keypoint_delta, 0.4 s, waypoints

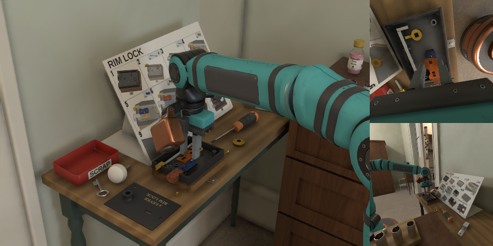R 17 648 985, 0 100 0, 80 0 -61, 27. Base. Camera 725, 0 50 87, 100 -1 0

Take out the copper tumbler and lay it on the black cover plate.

R462492428521500483478500516 B500500500
